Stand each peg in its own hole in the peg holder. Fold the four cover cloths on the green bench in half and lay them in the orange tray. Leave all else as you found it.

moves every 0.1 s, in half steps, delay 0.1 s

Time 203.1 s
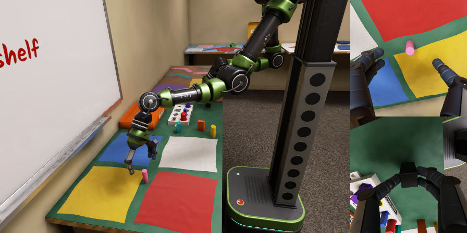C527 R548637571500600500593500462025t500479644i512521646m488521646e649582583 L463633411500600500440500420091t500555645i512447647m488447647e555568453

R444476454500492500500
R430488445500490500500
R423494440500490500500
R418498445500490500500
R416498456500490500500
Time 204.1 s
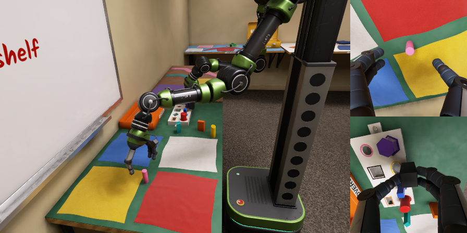C527 R518632556501600500596499473025t500479644i512521646m488521646e618584576 L463633411500600500440500420091t500555645i512447647m488447647e555568453

R412498518500492502500
R424500515498492500500
R437502513
R459504510
R477502507500498502500
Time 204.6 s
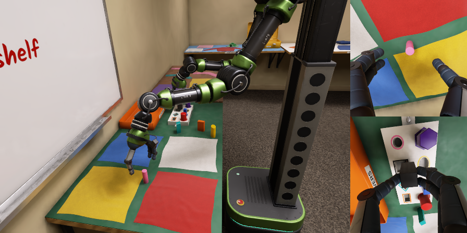C527 R501633559501600500598499479025t500479644i512521646m488521646e602581573 L463633411500600500440500420091t500555645i512447647m488447647e556569453

R491502504
hold
hold
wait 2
Rt500513496
R502500502
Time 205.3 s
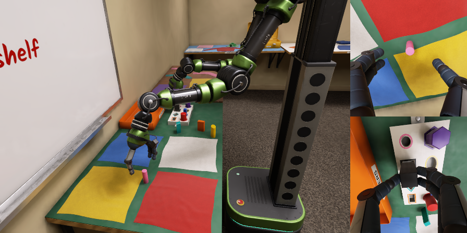C527 R497634559500600500598500480025t500479644i512521646m488521646e600580573 L463633411500600500440500420091t500555645i512447647m488447647e556569453

R502502502500500498500
R500506500499500496500
R500506500
R500510500
R502512502
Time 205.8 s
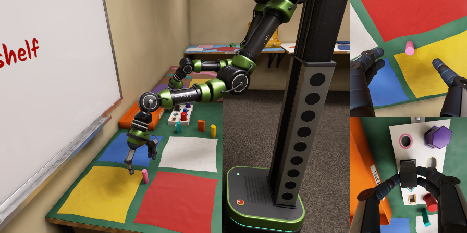C527 R497634559502600500598498480025t500479645i512521646m488521646e599580573 L463633411500600500440500420091t500555645i512447647m488447647e556569453

R502512502
R502512502
R502514502
R502514502
R502514502
